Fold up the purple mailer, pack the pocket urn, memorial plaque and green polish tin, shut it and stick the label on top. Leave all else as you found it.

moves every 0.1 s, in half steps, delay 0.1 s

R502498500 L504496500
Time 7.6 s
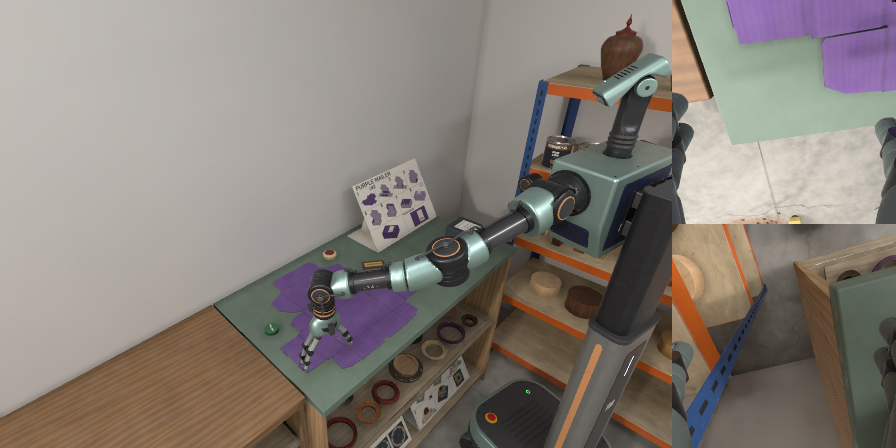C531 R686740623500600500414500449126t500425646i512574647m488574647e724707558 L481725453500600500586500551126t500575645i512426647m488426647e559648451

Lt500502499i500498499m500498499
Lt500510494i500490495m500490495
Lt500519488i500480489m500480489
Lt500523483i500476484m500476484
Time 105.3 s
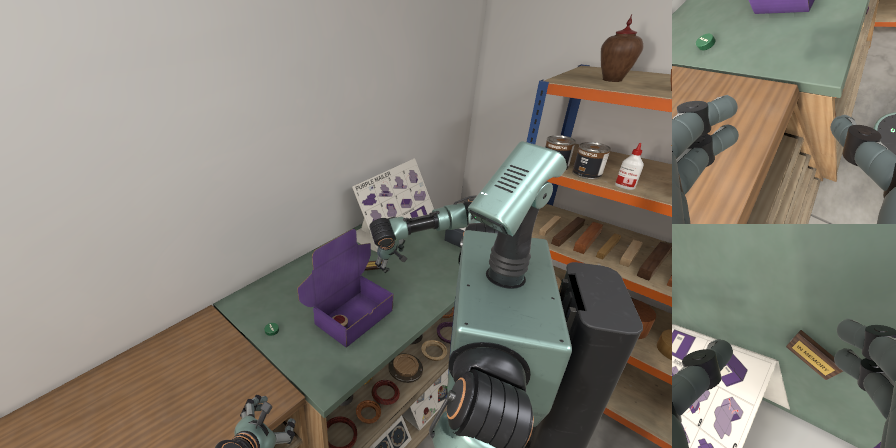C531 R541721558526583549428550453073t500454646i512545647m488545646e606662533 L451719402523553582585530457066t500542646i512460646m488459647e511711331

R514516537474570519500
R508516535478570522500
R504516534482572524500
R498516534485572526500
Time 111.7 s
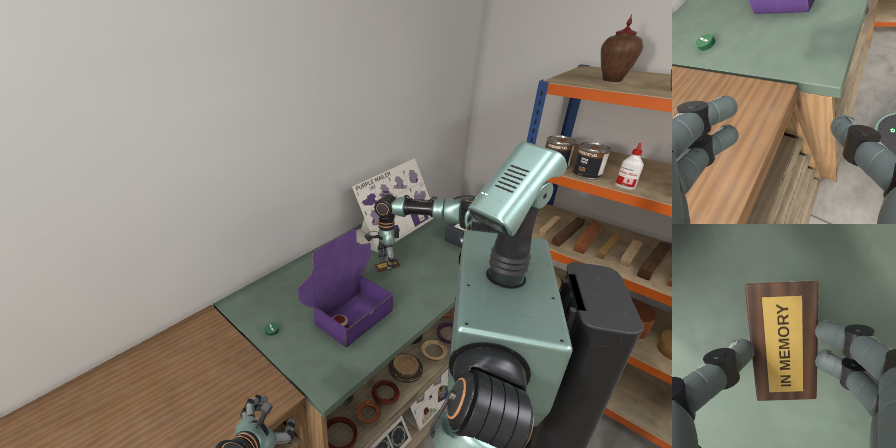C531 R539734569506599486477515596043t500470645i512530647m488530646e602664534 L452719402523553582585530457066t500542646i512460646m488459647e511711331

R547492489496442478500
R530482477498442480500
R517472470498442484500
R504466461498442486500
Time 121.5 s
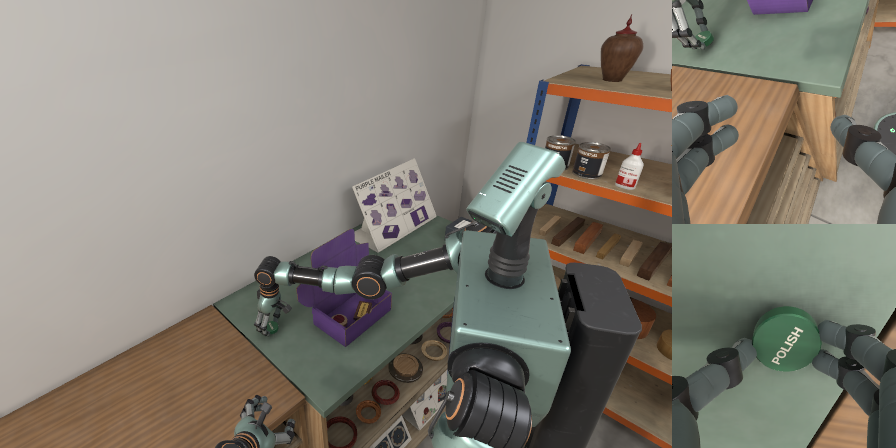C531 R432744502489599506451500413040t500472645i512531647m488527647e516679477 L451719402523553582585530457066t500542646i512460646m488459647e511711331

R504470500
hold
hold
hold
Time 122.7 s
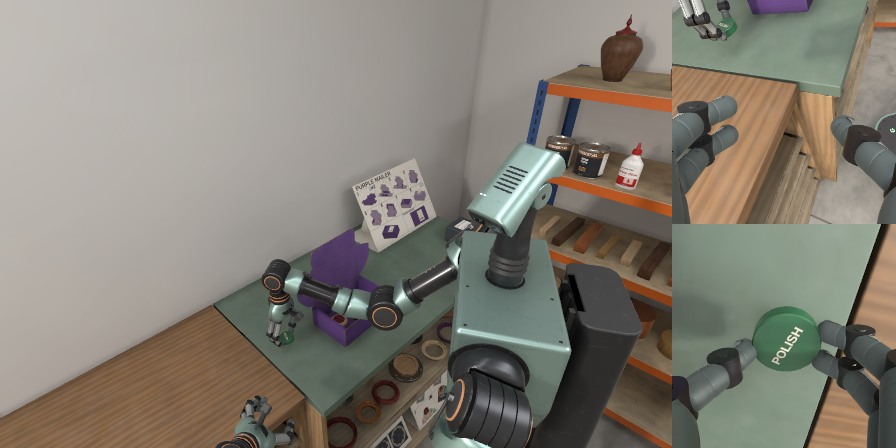C531 R450734480499600500443499418040t500472645i512531647m488527646e524694463 L451719401523553582585530457066t500542646i512460646m488459647e511711331

R559468528501504530500
R561462540507500531500
R565454547513498531500
R570452553519498526500
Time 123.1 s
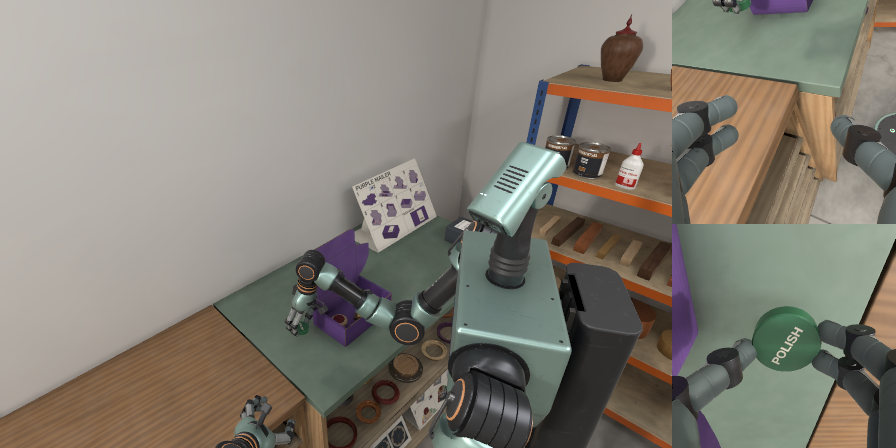C531 R462728486477597503442489420040t500472645i512531647m488527646e540708462 L451719402523553582585530457066t500542646i512460646m488459647e511711331

R573460558524500519500
R573474562523500512500
R574490568518500502500
R572508569511500495500
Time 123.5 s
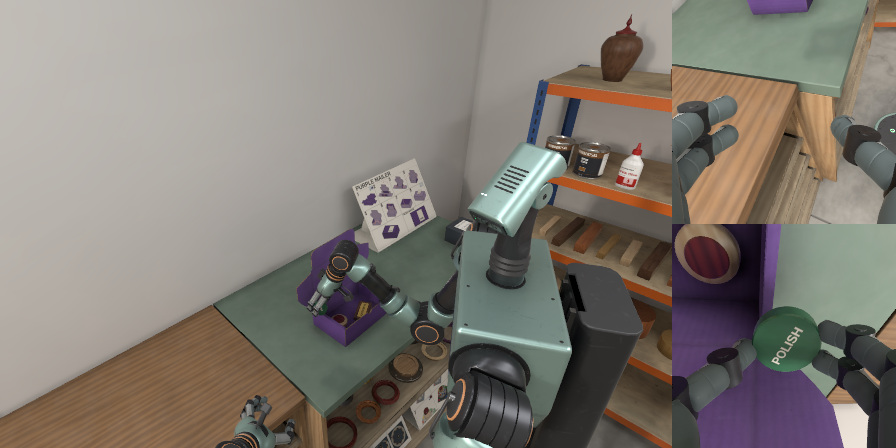C531 R477720499465592518443495418040t500472645i512531647m488527646e556715469 L451719401523553582585530457066t500542646i512460646m488459647e511711331

R570526571504496485500
R564538570496492478500
R556546570487492473500
R548550569483494472500
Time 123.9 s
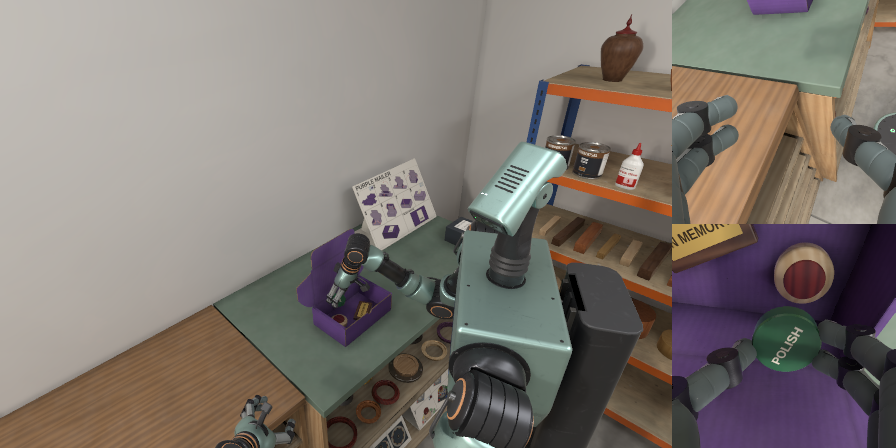C531 R492727514475595518446502416040t500472645i512531647m488527646e572713491 L451719402523553582585530457066t500542646i512460646m488459647e511711331

R534540557483496478500
R522524538486498485500
R512510519
hold
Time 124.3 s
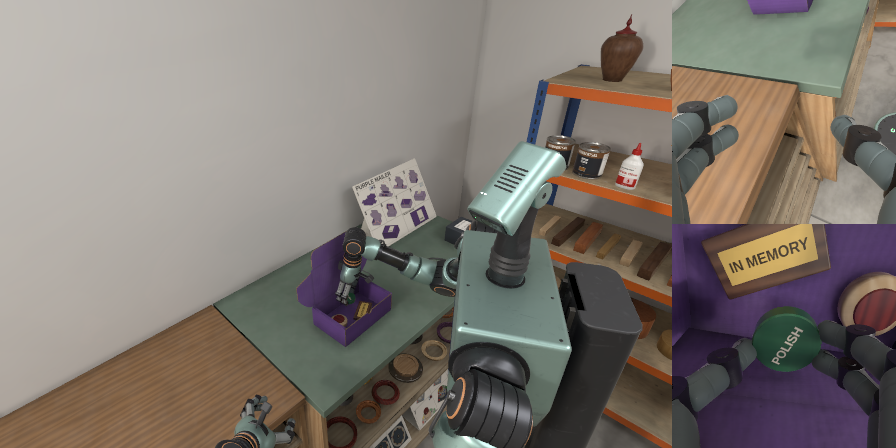C531 R498735525490599506449500414040t500472645i512531647m488527646e578705506 L451719402523553582585530457066t500542646i512460646m488459647e511711331

hold
hold
R502524500
R500550500
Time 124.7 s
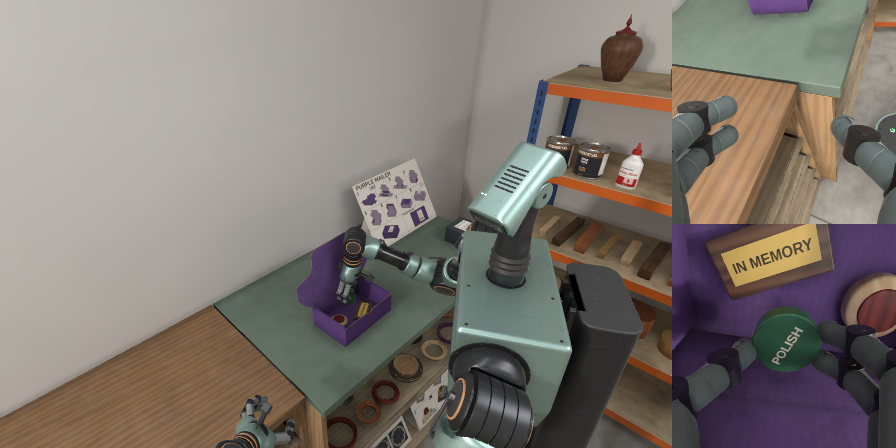C531 R498735525489599507449500414040t500472645i512531647m488527646e578705507 L451719402523553582585530457066t500542646i512460646m488459647e511711331

R500552500
R500538500
R502522498
hold
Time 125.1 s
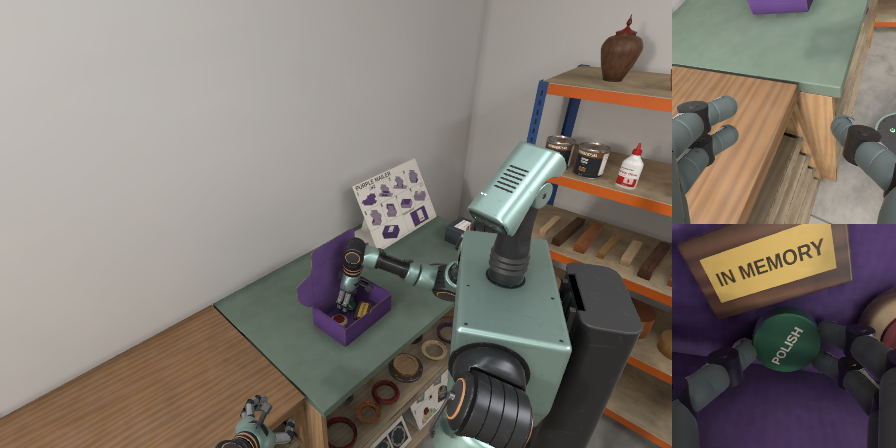C531 R498746525490599506449500414040t500472645i512531647m488527646e579708503 L451719402523553582585530457066t500542646i512460646m488459647e511711331

R502500500
hold
Rt500510497i500492498m500493498
Rt500503499i500497499m500497499
Rt500499500i500501500m500501500
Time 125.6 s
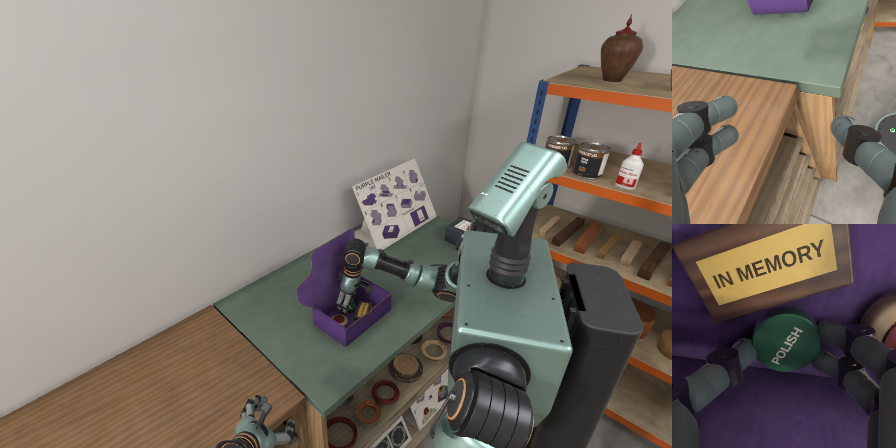C531 R498746525489599506449500414040t500472645i512530646m488527646e579708503 L451719402523553582585530457066t500542646i512460646m488459647e511711331

Rt500498500i500502500m500502500
Rt500497500i500504500m500504500
Rt500496500i500505501m500505500
Rt500494500i500507501m500506500
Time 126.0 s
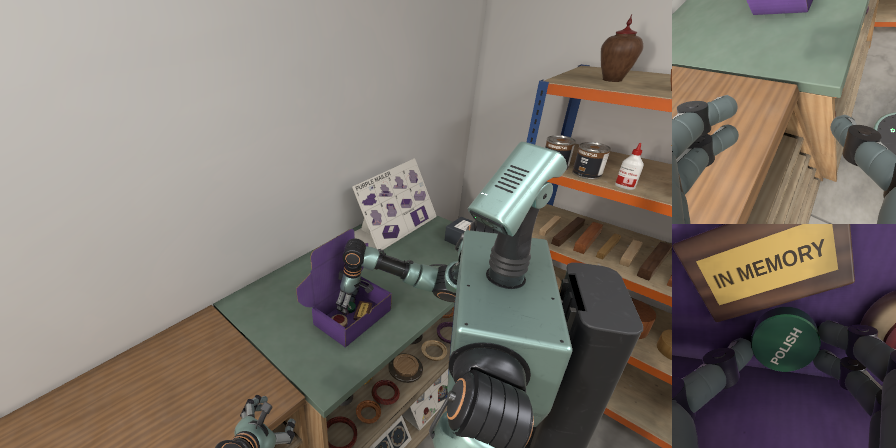C531 R498746525490599506449500414044t500469645i512532646m488529646e579708503 L451719402523553582585530457066t500542646i512460646m488459647e511711331

Ri500508501
Ri500508501
hold
Ri500507500
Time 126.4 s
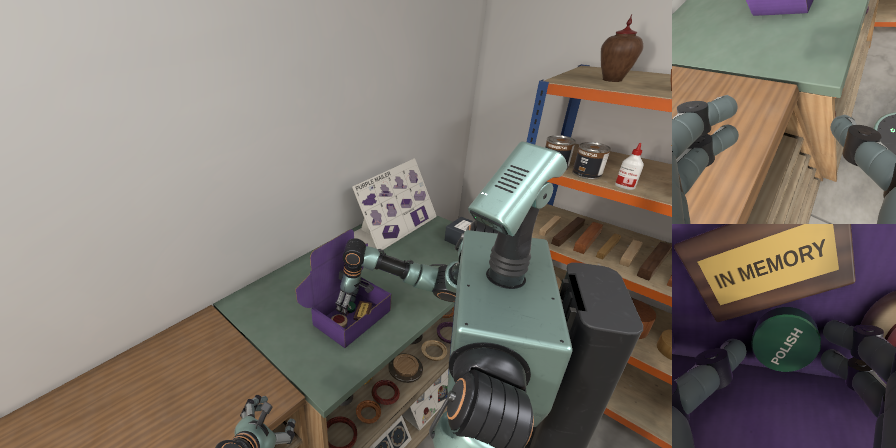C531 R498746525490599506449500414055t500464645i512536646m488535646e579708503 L452719402523553582585530457066t500542646i512460646m488459647e511711331

hold
R502496500
R502486498i500503501
R502472496498502500500i500500501
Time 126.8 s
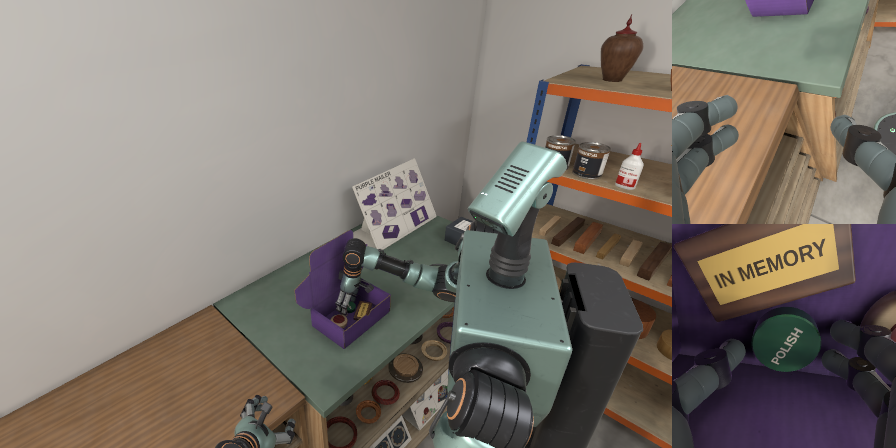C531 R498746525490599506449500414058t500463645i512541646m488535646e579708503 L451719402523553582585530457066t500542646i512460646m488459647e511711331

R500446482488510503500i500495500
R500422464477518507500i500494500
R499418438461530510500
R499424414445540512500i500497500
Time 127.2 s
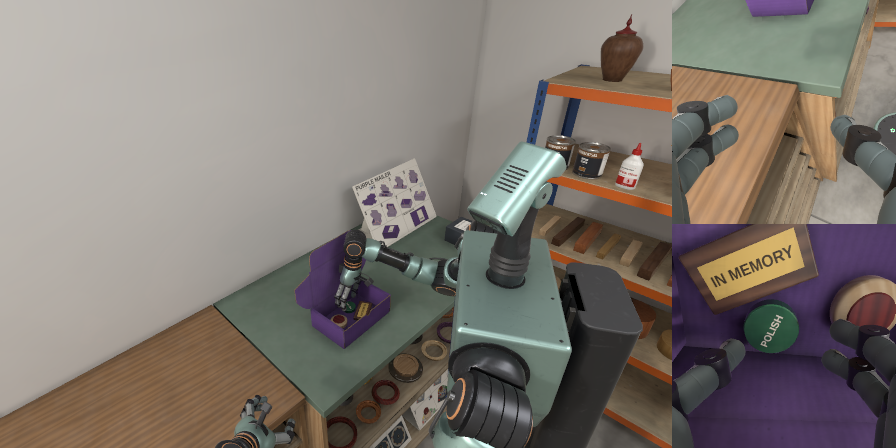C531 R498736521487599499443492418057t500463645i512539647m488535646e579704508 L451719402523553582585530457066t500542646i512460646m488459647e511711331

R500430403439544513500
R500434405439544513500
R501458439461528508500
R502484478482510504500
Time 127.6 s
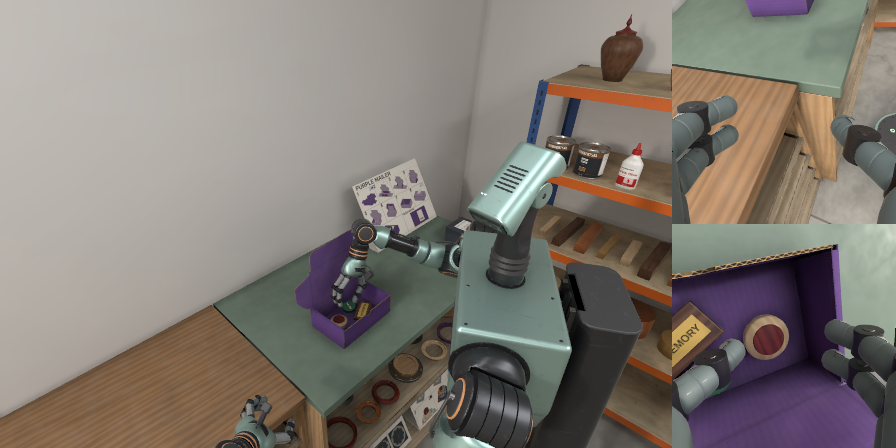C531 R497720501473590466424458450055t500463645i512536647m488535646e587696518 L451719402523553582585530457066t500542646i512460646m488459647e511711331

hold
hold
hold
hold
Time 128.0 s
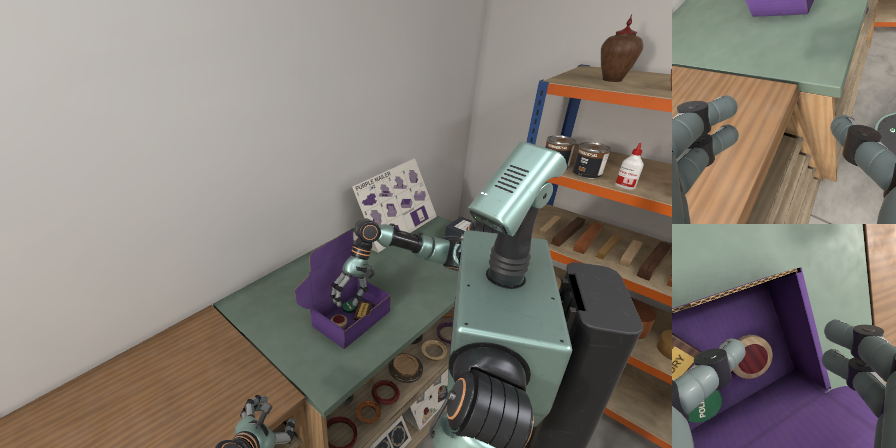C531 R497718498469586460423453457055t500463645i512536647m488535646e590694519 L451719402523553582585530457066t500542646i512460646m488459647e511711331

B500499497
B498498487
B497496472
B495493458
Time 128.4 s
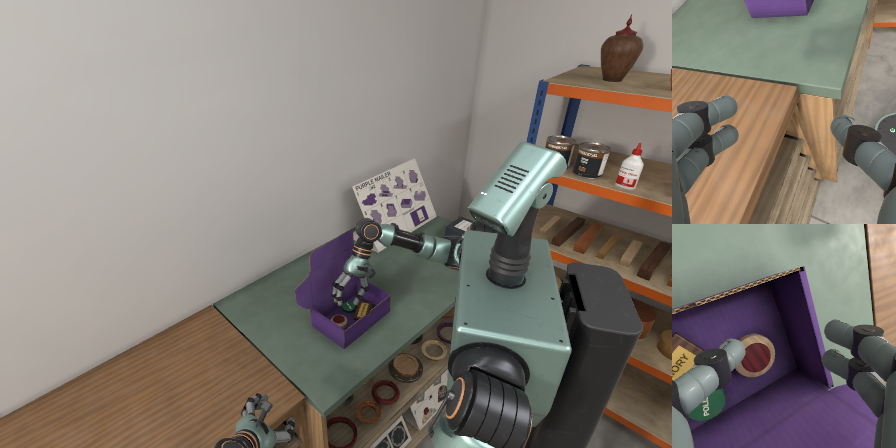C531 R498718500469587461422453458055t500463645i512536647m488535646e592694520 L452719404524553581585530456066t500542646i512460646m488459647e511711332

R504498502500500500500 B494491446
B492489436
B492489430
B491488428
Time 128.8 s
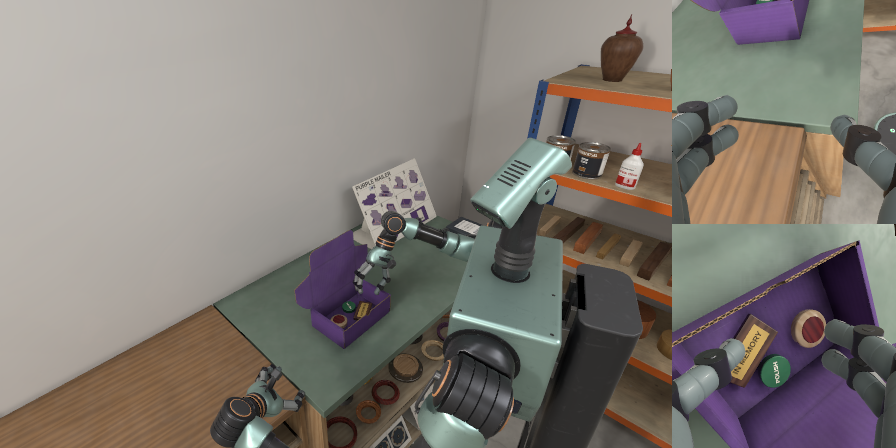C531 R519718514464587466417453470055t500463645i512536647m488535646e614694519 L458719427536553577577530443066t500542646i512460646m488459647e505711347

B491488427
B492489430
B493490436
B493491444
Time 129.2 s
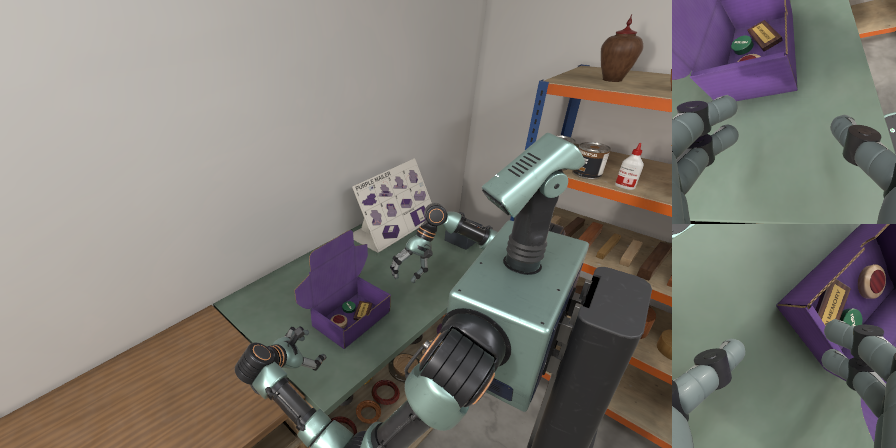C531 R551718529457587475412453489055t500463645i512536647m488535646e645694513 L473719456552553567563530428066t500542646i512460646m488459647e501711368

B494493456
B496495469
B499498484
hold
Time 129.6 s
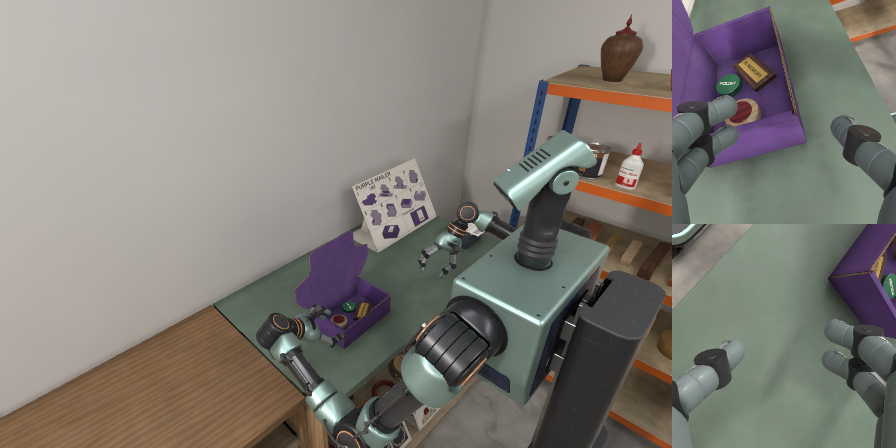C531 R573718534453586481412453501055t500463645i512536647m488535646e664694505 L486719473561553559552530420066t500542646i512460646m488459647e501711382

hold
hold
hold
hold
